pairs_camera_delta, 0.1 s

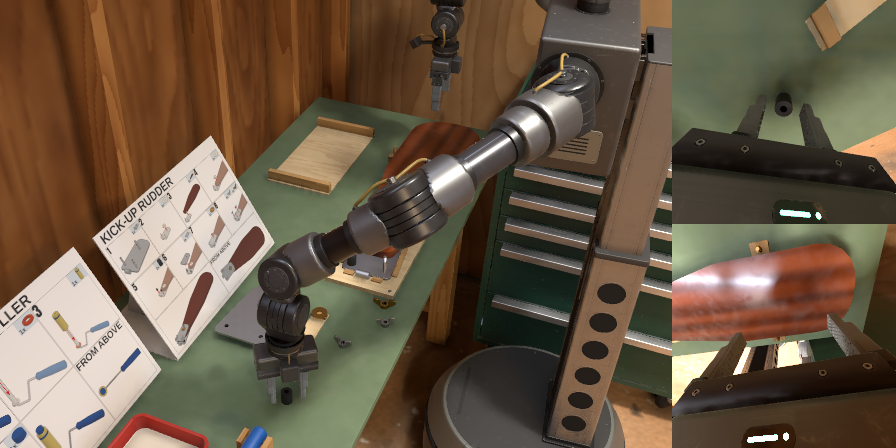R 278 -341 2023, -1 81 59, 33 -56 76, 110. L -91 317 1426, -1 81 59, 97 -14 20, 46. Base. Camera 1124, 0 -81 -59

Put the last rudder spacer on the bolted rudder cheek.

R: position x=+0 y=+0 z=+0 rotation rx=-0.1 ry=-0.1 rz=+0.1 | L: position x=+0 y=+0 z=+0 grip=-40 | base forward=+0 left=+0 turn_left=+0.0
